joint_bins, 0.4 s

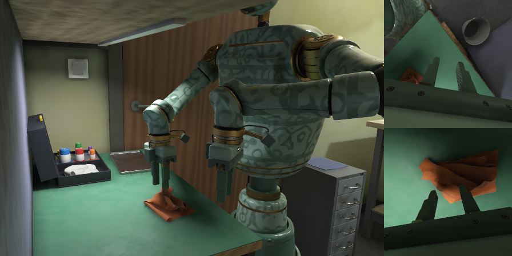R joints 49 14 -65 97 90 -123 102, 407 -25 59, -1 7 -100, -13 99 7, 43. L joints 73 61 -84 123 104 -100 39, 379 259 132, 1 -2 -100, 81 59 0, 34. Torso joints 362. Base. Camera 764 761 404, -50 -85 -19, -86 50 3

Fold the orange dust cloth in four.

109 153 152 147 131 158 63 91 126 87 134 110 133 137 108 78 128 128 128 128
